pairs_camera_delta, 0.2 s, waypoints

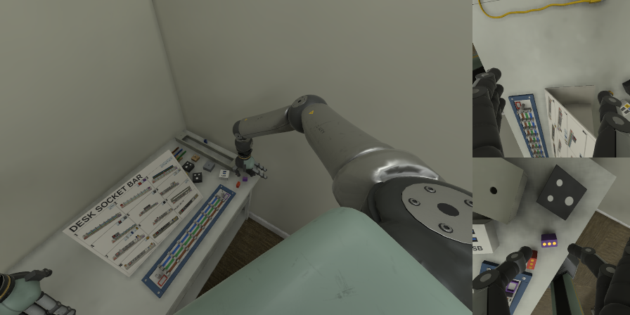R 48 88 949, 7 65 76, 100 0 -9, 49, tips 0 -36 145, 23 101 130, 0 31 147, -23 101 130. L -504 380 502, 1 64 77, -71 -53 46, 126, tips 0 76 145, 23 -74 147, 0 -74 147, -23 -74 147. Base. Head -30 50. Camera 840, 0 -64 -77

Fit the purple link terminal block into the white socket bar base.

R: position x=+0 y=+11 z=+11 rotation rx=+0.0 ry=+1.1 rz=+1.3 grip=-9 thumb thumb_x=+0 thumb_y=+5 thumb_z=+0 index index_x=+0 index_y=+2 index_z=-1 middle middle_x=+0 middle_y=-6 middle_z=+0 ring ring_x=+0 ring_y=+2 ring_z=-1 | L: position x=+0 y=+0 z=+0 index index_x=+0 index_y=+0 index_z=+0 middle middle_x=+0 middle_y=+0 middle_z=+0 ring ring_x=+0 ring_y=+0 ring_z=+0 | base forward=+0 left=+0 turn_left=+0.0
